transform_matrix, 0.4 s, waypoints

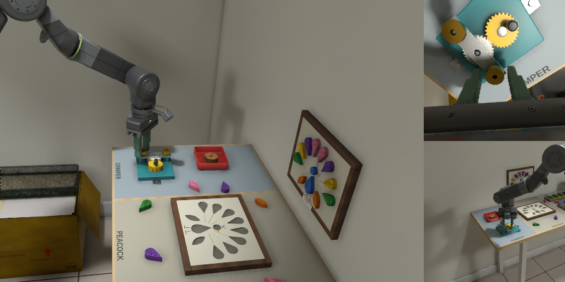R 560 342 56, 0 0 -100, -32 -95 0, 37. Camera 771 -696 680, 0 88 -48, 99 5 10
matrix: 0.947 -0.320 -0.001 0.560 -0.320 -0.947 -0.001 0.342 0.000 0.001 -1.000 0.056; gripper: 0.037

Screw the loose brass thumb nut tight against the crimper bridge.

matrix: 0.984 0.176 -0.002 0.560 0.176 -0.984 -0.004 0.341 -0.003 0.003 -1.000 0.056; gripper: 0.013
